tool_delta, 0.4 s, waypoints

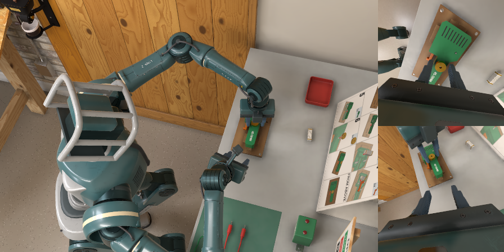R 39 1422 642, 35 70 62, 88 -1 -48, 50. L 107 1475 801, -2 100 0, 100 2 -3, 38. Base. Camera 1532, -7 88 47, 100 8 0

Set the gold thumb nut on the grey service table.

R501499499501500501500 L499500500500500500464 B500500500
